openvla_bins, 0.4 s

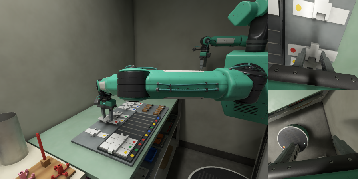R 597 -202 1208, 4 95 30, 61 -26 75, 110. L -159 172 838, 3 95 31, -89 -12 45, 41. Base. Camera 465, -4 -95 -30

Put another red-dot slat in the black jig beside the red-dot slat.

128 128 128 128 128 128 255 180 136 70 126 128 128 72 128 128 128
